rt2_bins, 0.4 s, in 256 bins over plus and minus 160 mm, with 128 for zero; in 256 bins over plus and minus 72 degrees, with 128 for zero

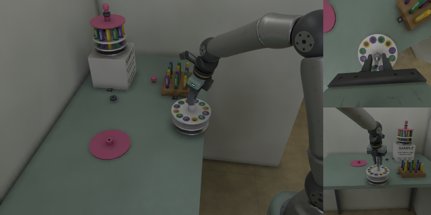R 409 -371 130, 24 -11 -96, -42 -91 0, 28. Base. Camera 378 486 767, 13 -77 -62, -99 -15 -2

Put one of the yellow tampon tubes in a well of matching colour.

0 125 130 142 128 128 128 190 128 128 128
